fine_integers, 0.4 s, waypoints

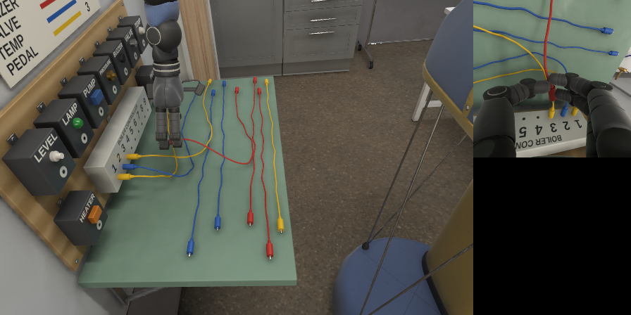R 770 -73 918, 10 24 -97, -12 97 23, 1, tips 0 -14 159, 15 3 159, -15 15 161. Base. Camera 534 523 1410, 10 -73 -67, -99 -4 -9
77017,-7304,91841,-1568,30026,3608,109,0,-1432,15858,1517,322,15949,-1517,1533,16123,0,0,0

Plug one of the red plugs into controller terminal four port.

82483,-8661,89441,63,29982,3715,0,0,-43,15053,1517,-663,15324,-1517,82,15370,-37,37,1
